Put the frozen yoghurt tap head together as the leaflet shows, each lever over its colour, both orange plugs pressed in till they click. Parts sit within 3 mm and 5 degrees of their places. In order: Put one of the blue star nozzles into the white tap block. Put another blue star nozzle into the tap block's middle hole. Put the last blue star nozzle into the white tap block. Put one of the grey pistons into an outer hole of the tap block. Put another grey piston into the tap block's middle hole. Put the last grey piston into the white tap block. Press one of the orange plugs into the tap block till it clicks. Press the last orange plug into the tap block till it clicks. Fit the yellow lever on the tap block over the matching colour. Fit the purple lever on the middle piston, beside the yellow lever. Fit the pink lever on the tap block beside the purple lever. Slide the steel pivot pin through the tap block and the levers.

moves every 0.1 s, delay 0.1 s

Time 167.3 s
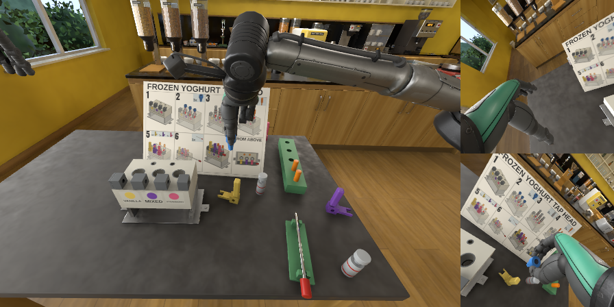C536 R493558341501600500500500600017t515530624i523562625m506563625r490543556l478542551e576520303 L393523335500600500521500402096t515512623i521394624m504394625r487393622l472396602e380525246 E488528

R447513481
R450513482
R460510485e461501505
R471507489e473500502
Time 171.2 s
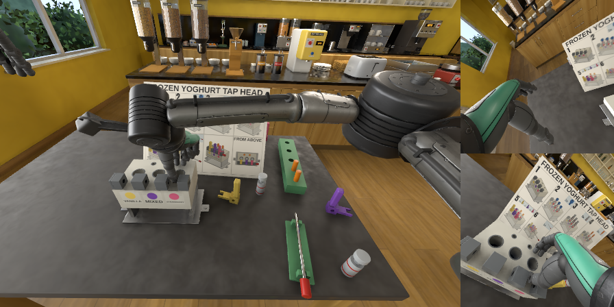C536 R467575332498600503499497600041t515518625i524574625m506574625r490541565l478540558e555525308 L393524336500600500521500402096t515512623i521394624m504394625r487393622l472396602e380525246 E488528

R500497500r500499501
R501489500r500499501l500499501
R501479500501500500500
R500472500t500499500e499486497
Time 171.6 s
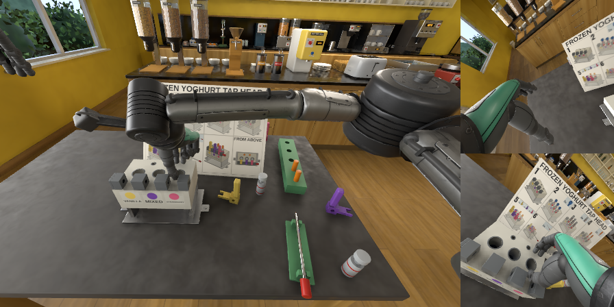C536 R467571331499600504499496600039t515520625i524574625m506574625r490540566l479539560e555523307 L393524336500600500521500402096t515512623i521394624m504394625r487393622l472396602e380525245 E488528

R500467499e499483496
R500463499e499483496
R500465500e498485496 Le500499500
R500473500
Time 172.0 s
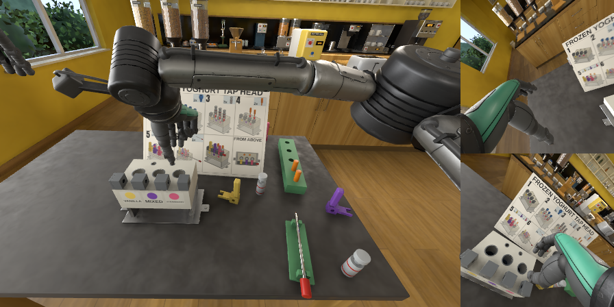C537 R467557331499600504500496600040t515519625i524574625m506574625r490540566l478539560e554516306 L393524335500600500521500402096t515512623i521394624m504394625r487393622l472396602e380525246 E488528

R500481500
hold
hold
R500500500
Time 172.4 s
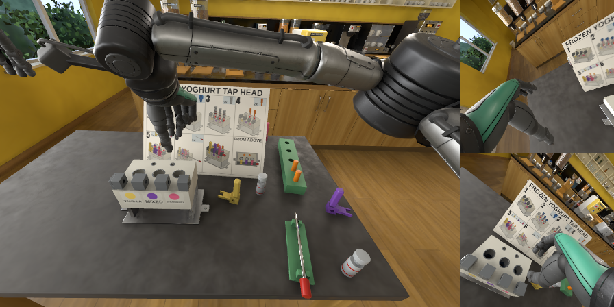C536 R467553332499600504500496600040t515519625i524574625m506574625r490540566l478539560e554515305 L393524336500600500521500402096t515512623i521394624m504394625r487393622l472396602e380525246 E488528

hold
B500501498
B498504493
B496508486
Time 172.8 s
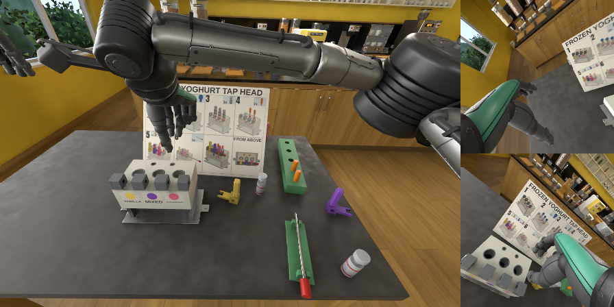C536 R467553331498600504500496600040t515519625i524574625m506574625r490540566l478539560e554515305 L393524336500600500521500402096t515512623i521394624m504394625r487393622l472396602e380525245 E488528

B493512478
B491517471
B489521463
B487525456
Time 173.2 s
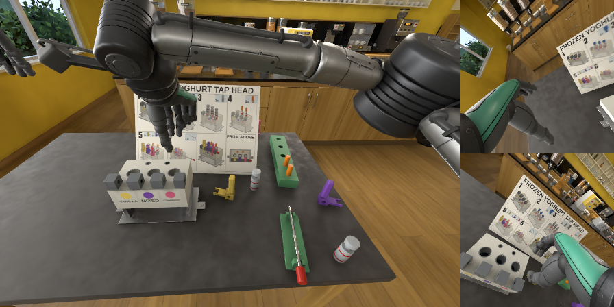C536 R467553331498600504500496600040t515519625i524574625m506574625r490540566l478539560e554515305 L393524336500600500521500402096t515512623i521394624m504394625r487393622l472396602e380525245 E488528

B485529450
B484533444
B483536437
B481539432
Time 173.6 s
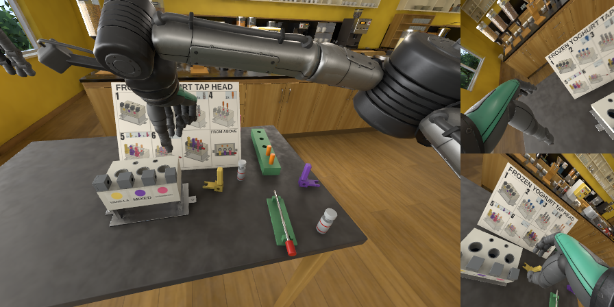C536 R467553332498600504500496600040t515519625i524574625m506574625r490540566l478539560e554515305 L393524336500600500521500402096t515512623i521394624m504394625r487393622l472396602e380525246 E488528

B480542427
B479545423
B478547419
B477549416
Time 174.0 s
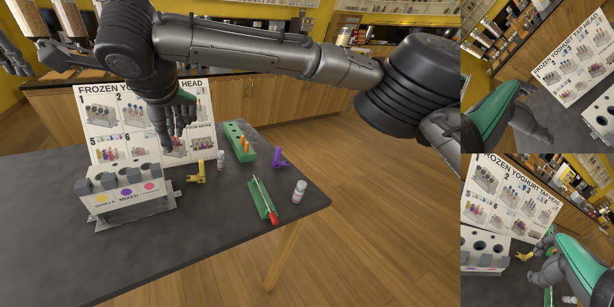C536 R467553331498600504500496600040t515519625i524574625m506574625r490540566l478539560e554515305 L393524336500600500521500402096t515512623i521394624m504394625r487393622l472396602e380525245 E488528

B477550414
B477552412
B476552411
B476552411
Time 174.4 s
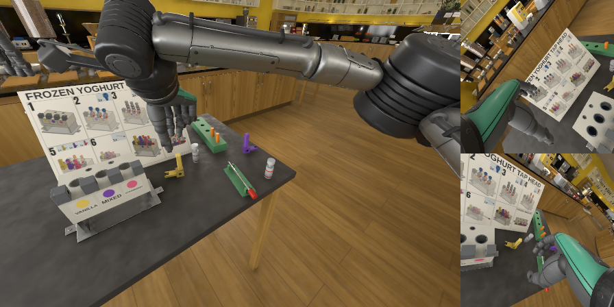C536 R467553332498600504500496600040t515519625i524574625m506574625r490540566l478539560e554515305 L393524336500600500521500402096t515512623i521394624m504394625r487393622l472396602e380525246 E488528

B477552411
B477551412
B477550414
B477548417
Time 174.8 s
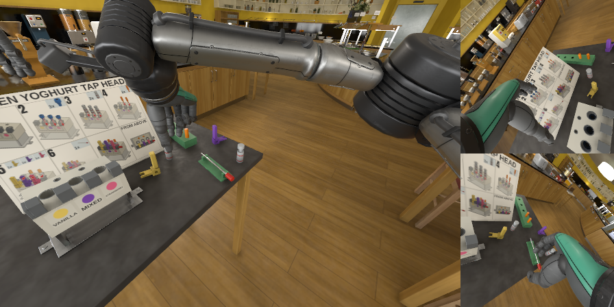C536 R467553332498600504499496600040t515519625i524574625m506574625r490540566l478539560e554515306 L393524336500600500521500402096t515512623i521394624m504394625r487393622l472396602e380525246 E488528

B478547419
B479545423
B480543427
B481539432
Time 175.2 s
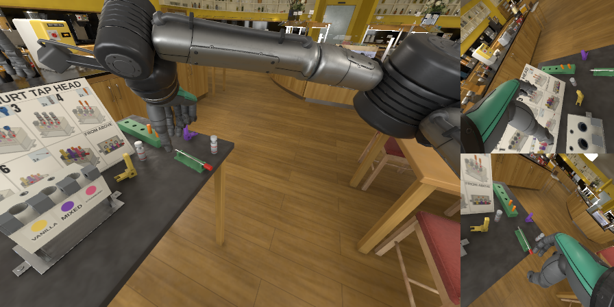C536 R467553332498600504500496600040t515519625i524574625m506574625r490540566l478539560e554515306 L393524336500600500521500402096t515512623i521394624m504394625r487393622l472396602e380525246 E488528

B483536438
B484532444
B486529450
B487525456
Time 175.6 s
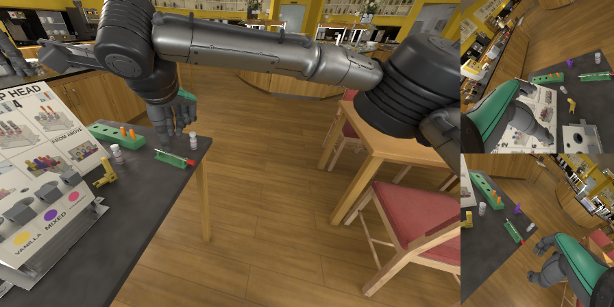C536 R467553332499600504499496600040t515519625i524574625m506574625r490540566l478539560e554515306 L393524336500600500521500402096t515512623i521394624m504394625r487393622l472396602e380525246 E488528

B489521463
B491516471
B494512479
B496508486
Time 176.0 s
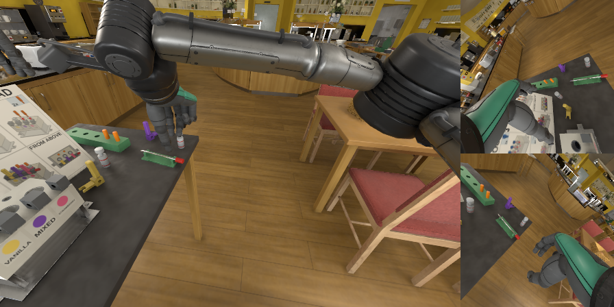C536 R467553332499600504499496600040t515519625i524574625m506574625r490540566l478539560e554515306 L393524336500600500521500402096t515512623i521394624m504394625r487393622l472396602e380525246 E488528

hold
hold
hold
hold
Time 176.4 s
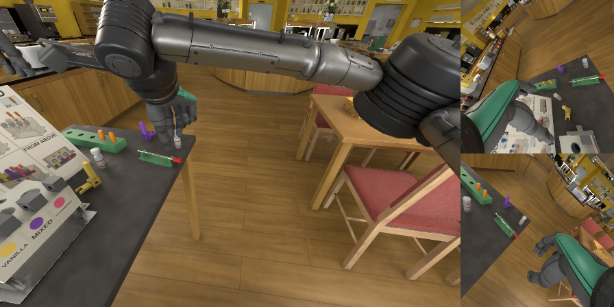C536 R467553331499600504500496600040t515519625i524574625m506574625r490540566l478539560e554515305 L393524336500600500521500402096t515512623i521394624m504394625r487393622l472396602e380525245 E488528

hold
hold
E506500
E527500
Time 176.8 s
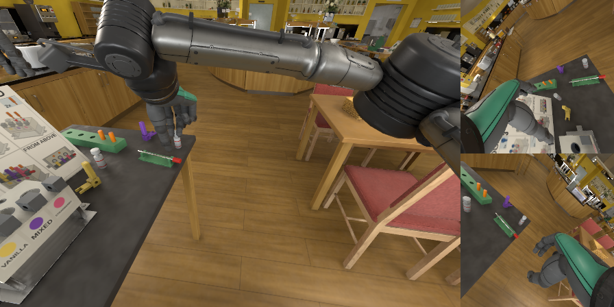C536 R467553332499600504500496600040t515519625i524574625m506574625r490540566l478539560e555515305 L393524336500600500521500402096t515512623i521394624m504394625r487393622l472396602e380525246 E488528

E560500
E595499
E622499
E636499
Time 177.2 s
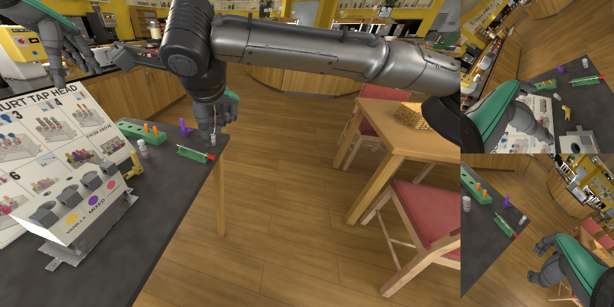C536 R500553336500600504530496595040t515519625i524574625m506574625r490540566l478539560e575515284 L431524362500600500490500400096t515512623i521394624m504394625r487393622l472396602e391525281 E506528

E634499
E616499
E584499
hold
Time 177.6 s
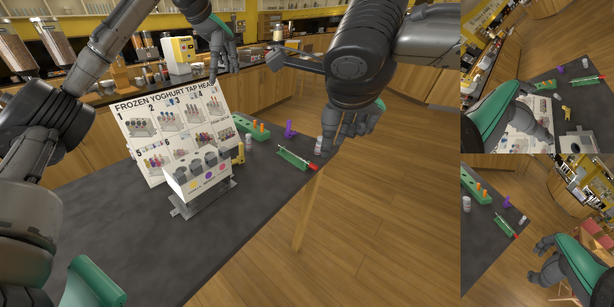C535 R552553321502600504572496569040t515519625i524574625m506574625r490540566l478539560e593516240 L505524378500600500444500417096t515512623i521394624m504394625r487393622l472396602e430525325 E535528

hold
hold
hold
hold
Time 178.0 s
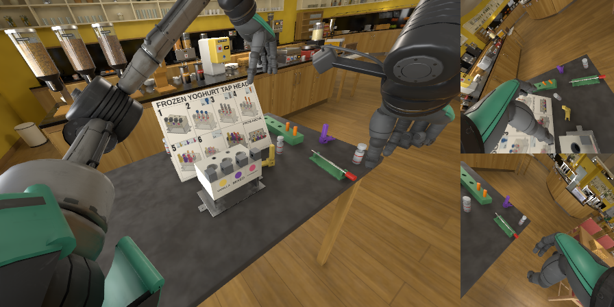C534 R559553317502600504577496563040t515519625i524574625m506574625r490540566l478539560e594516233 L516524377500600500438500422096t515512623i521394624m504394625r487393622l472396602e438525330 E539528

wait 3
Li501500500r500507501l500501500
Li502500500m501500500r500533498l502518507
Lm502500500r502561474l505549500
Li502500500r502554453l507562474
Lr504529453l505542454
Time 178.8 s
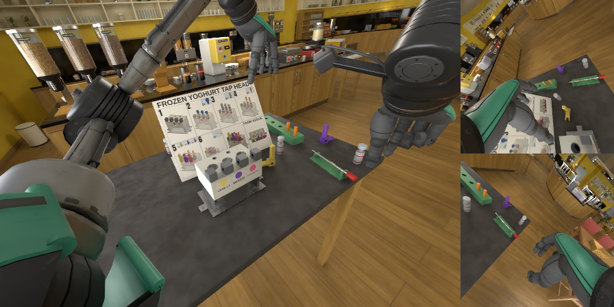C534 R559553317502600504577496563040t515519625i524574625m506574625r490540566l478539560e594516233 L516524377500600500438500422096t515512623i523395624m505394625r487445608l474433608e438525330 E539528

hold
Ll501500481
Lr500500494l501499493
L495500501t500495501i500508501m500505500
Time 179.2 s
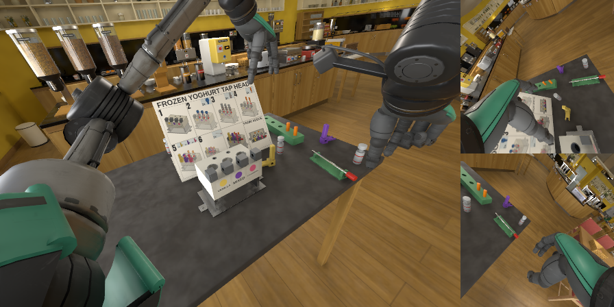C534 R559553317502600504577496563040t515519625i524574625m506574625r490540566l478539560e594516233 L516524377500600500438500422096t515512623i524395624m506394625r490460570l479461562e438525330 E539528

L485500505501501501500t500490501i500514501m500511500
L472499510t500489501i500514500m500512500
L459499515501502501500t500487500i500511500m500512500
L449500518501503502500t500488500i500505500m500512500
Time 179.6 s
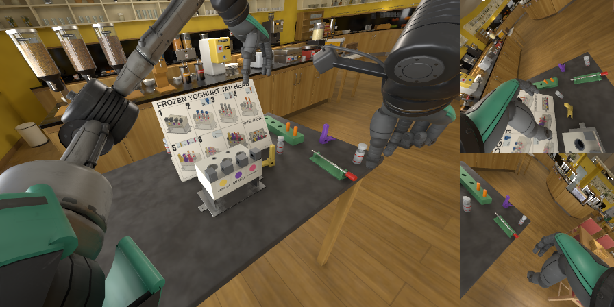C534 R559553317502600504577496563040t515519625i524574625m506574625r490540566l478539560e594516233 L508524380499600501437501422079t515501624i524410625m506405625r490460566l479460560e431527329 E539528

L445500519502503502500t500495500i500505500m500505500
L445499519502503502500t500495500m500505500
L446499520502503502500t500486499i499506500m500506499r500499499l500500499
L446499520502503503500t500499500i500501500m500501500r500499500l500501500
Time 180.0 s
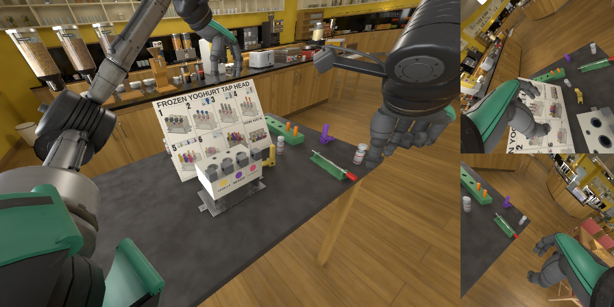C534 R559553317502600504577496563040t515519625i524574625m506574625r490540566l478539560e594516233 L486524387497600504433501425062t515492624i524416625m506415625r490460566l479460559e421529325 E539528

L446500520502503503500t500501500m501500500e482501490
L445499520502503502500e484500491
L445499520503502502500e488500492
L445500520503502502500e491499494
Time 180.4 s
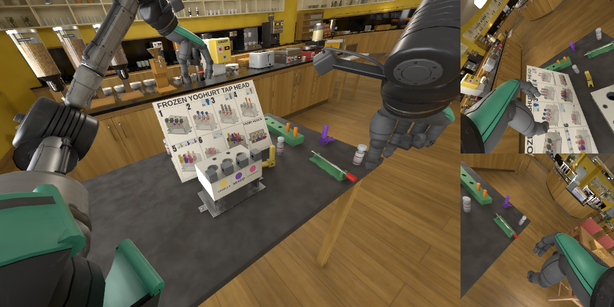C534 R559554317502600504577496563040t515519625i524574625m506574625r490540566l478539560e594516233 L464525396494600507430501429059t515490624i524417625m507416625r490459566l479461560e415530322 E539528

L446499520502503503500
L445498520502503503500
L446500519503503503500
L446505519503502503500
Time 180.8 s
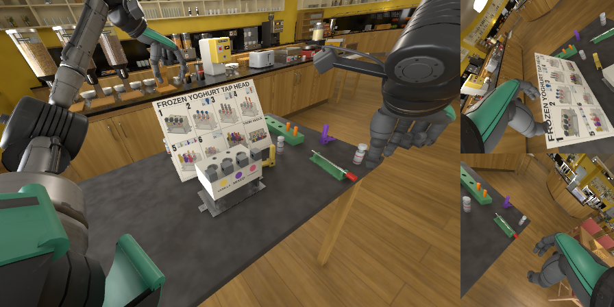C534 R559553317502600504577496563040t515519625i524574625m506574625r490540566l478539560e594516233 L441525404492599510427500432059t515490624i524417625m507416625r490459566l479461560e414528321 E539528

L449514520503503503500
L456526520503503503500
L467539518503504503500
L478549515503503503500
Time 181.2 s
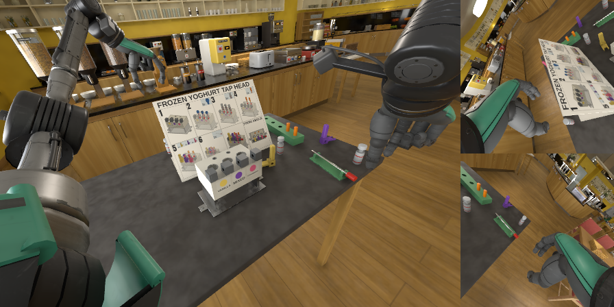C534 R559553317502600504577496563040t515519625i524574625m506574625r490540566l478539560e594516233 L422533412489599513424501435059t515490624i524417625m507416625r490459566l479461560e415528321 E539528

L488555512503503503500
L494557509503503502500
L498558508502503502500
L500557508502503501500
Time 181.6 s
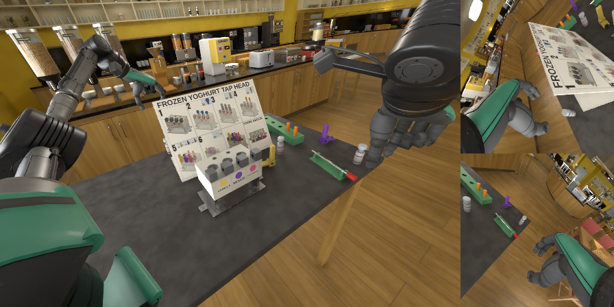C534 R559553317502600504577496563040t515519625i524574625m506574625r490540566l478539560e594516233 L417555417486597518421500439059t515490624i524417625m507416625r490459566l479461560e408536318 E539528

L500557508502503501500
L499551506502503501500
L499539505502502501500
L499524503
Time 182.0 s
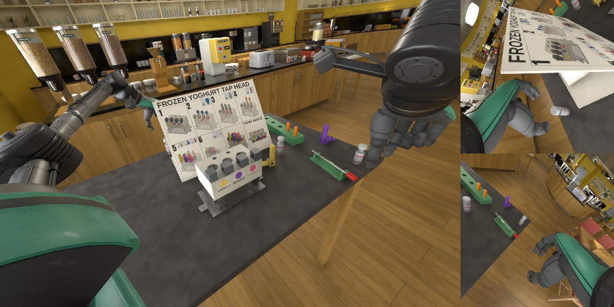C534 R559553317502600504577496563040t515519625i524574625m506574625r490540566l478539560e594516233 L416577420485597521418499442059t515490624i524417625m507416625r490459566l479461560e406540316 E539528

L500510501
hold
hold
hold
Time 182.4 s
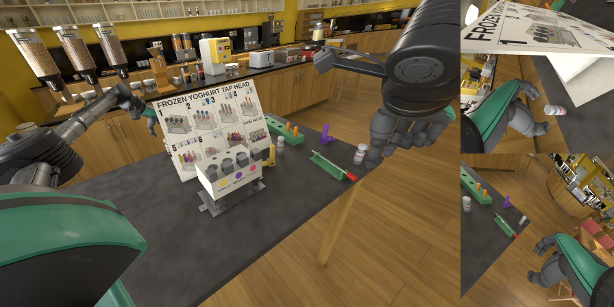C534 R559553317502600504577496563040t515519625i524574625m506574625r490540566l478539560e594516233 L416581421485596522418500442059t515490624i524417625m507416625r490459566l479461560e406540316 E539528

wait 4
L501499500
hold
hold
hold
L500511501t500495500i500505500m500505500
L500522503
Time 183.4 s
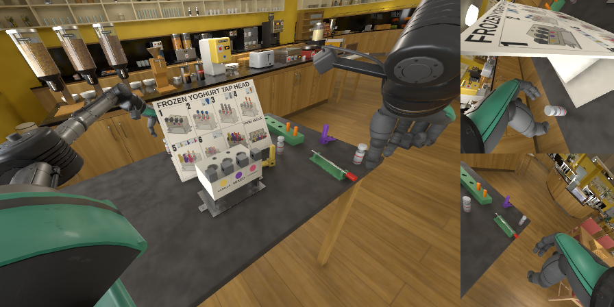C534 R559553317502600504577496563040t515519625i524574625m506574625r490540566l478539560e594516233 L416581421485596522418500442059t515490624i524417625m507416625r490459566l479461560e406540316 E539528

L500524503t500495500i500505500m500505500
L500518502t500496500i500505500m500505500
L501511500t500496500i500505500m500505500
L500507499t500496500i500505500m500505500
